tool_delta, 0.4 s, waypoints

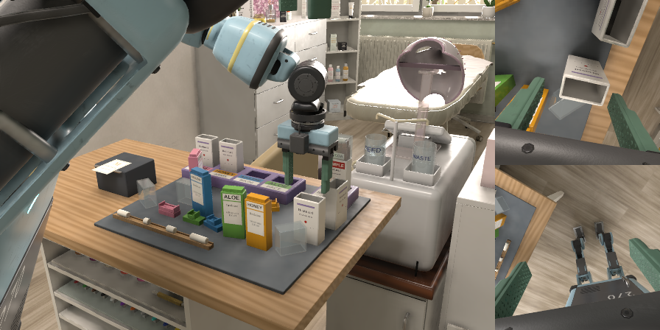R 56 29 528, 0 100 0, 17 0 -99, 110. L 107 397 893, 0 100 1, 83 1 -55, 72. Base. Camera 534, -1 37 93, 100 4 0

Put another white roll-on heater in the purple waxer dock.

R500499499 L495510503499500500500 B500500500
